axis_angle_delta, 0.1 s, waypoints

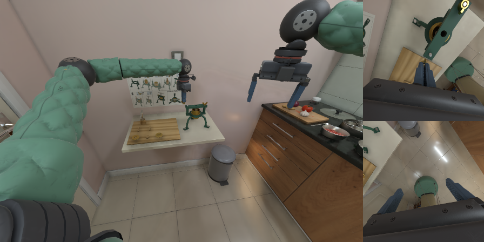R 616 -80 362, 0 0 -100, 0 -100 0, 110. L 850 335 198, 0 0 -100, -65 -76 0, 3. Camera 145 38 534, 76 34 -55, 41 -91 0

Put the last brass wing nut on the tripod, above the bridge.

right position: 0.0 -0.1 0.0; rotation: 0.76 -0.65 -0.03 0.1
left position: 0.9 -2.6 0.0; rotation: -0.79 -0.60 0.09 0.7; gripper: 0.0
